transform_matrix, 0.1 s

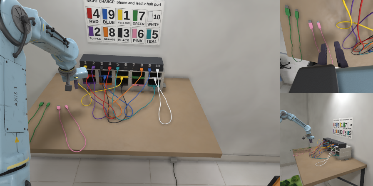R 582 280 134, 14 15 -98, 77 -64 1, 19. Camera 15 -242 609, 78 27 -56, 36 -93 5
matrix: 0.626 0.768 0.136 0.582 0.753 -0.641 0.149 0.280 0.201 0.009 -0.980 0.134; gripper: 0.019

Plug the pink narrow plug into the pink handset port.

matrix: 0.589 0.803 0.088 0.567 0.795 -0.595 0.114 0.279 0.144 0.003 -0.990 0.122
